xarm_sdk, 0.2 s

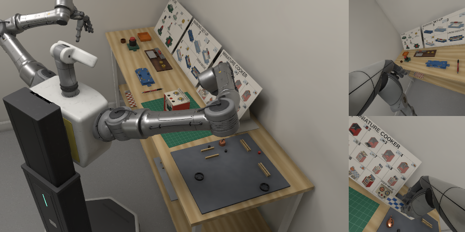R 569 -418 201, 0 -1 -100, 85 -53 1, 0, tips 17 41 134, 26 57 136, 7 58 135, -11 45 62. L 465 379 378, 0 0 -100, -95 -32 0, 104, tips 9 10 133, 25 -112 135, 6 -113 135, -11 -113 131. Base. Camera -575 -926 1148, 64 44 -63, 59 -81 3
right.set_servo_cartesian([569.1, -417.9, 201.3, 179.4, 0.4, 57.8])
right.set_gripper_position(1)
right.move_thumb(17.0, 41.3, 134.3)
right.move_index(25.6, 57.1, 135.8)
right.move_middle(6.8, 58.1, 135.5)
right.move_ring(-10.7, 45.5, 61.8)
left.set_servo_cartesian([464.9, 379.3, 378.3, -180.0, 0.1, -71.6])
left.set_gripper_position(850)
left.move_thumb(8.8, 9.9, 133.1)
left.move_index(24.9, -112.5, 134.8)
left.move_middle(6.5, -112.6, 135.3)
left.move_ring(-11.4, -113.3, 131.3)
base.move(0.0, 0.0, 0.0)

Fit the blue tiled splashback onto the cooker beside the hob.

right.set_servo_cartesian([580.8, -362.3, 209.3, 179.6, 0.5, 58.0])
right.set_gripper_position(0)
right.move_thumb(17.0, 49.2, 132.1)
right.move_index(24.5, 51.2, 134.0)
right.move_middle(6.1, 54.9, 133.4)
right.move_ring(-10.7, 44.7, 62.4)
left.set_servo_cartesian([465.1, 379.4, 378.3, -180.0, 0.0, -71.6])
